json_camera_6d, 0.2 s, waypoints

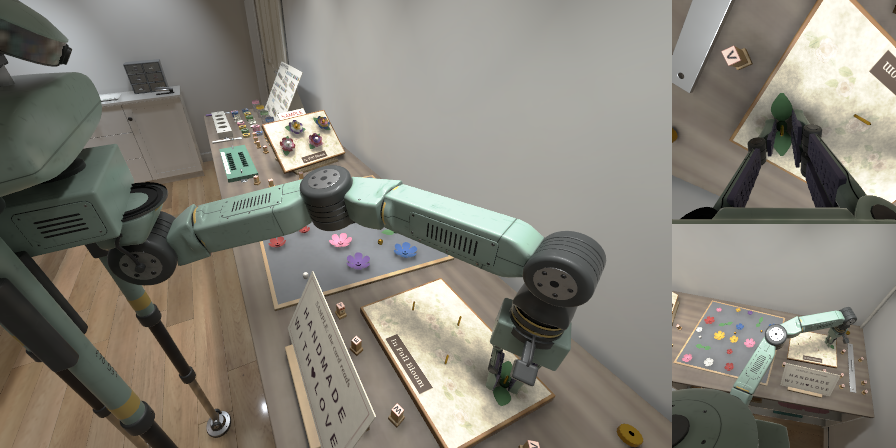R 276 251 506, 4 81 58, -84 -29 46, 19. Base. Camera 1406, -4 -81 -58
{"arm": {"position": [0.276, 0.251, 0.506], "rotation": [-0.539, 0.507, -0.672, -0.841, -0.287, 0.458], "gripper": 0.019}, "base": [0.000, 0.000, 0.000]}

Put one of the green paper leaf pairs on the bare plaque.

{"arm": {"position": [0.276, 0.251, 0.506], "rotation": [-0.539, 0.507, -0.672, -0.841, -0.288, 0.458], "gripper": 0.032}, "base": [0.000, 0.000, 0.000]}
